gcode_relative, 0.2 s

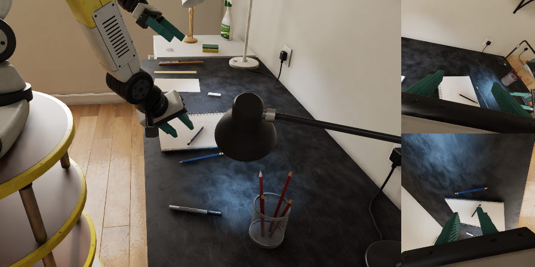R 578 -7 146, 47 47 -75, -87 8 -49, 40. L 594 316 308, 72 -47 -50, -41 -88 24, 110. Camera 486 -770 613, 16 83 -53, 99 -16 4

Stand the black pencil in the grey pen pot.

T1 G91 G1 X11.0 Y33.4 Z-17.5 A4.6 B7.5 C-6.5 S40.0
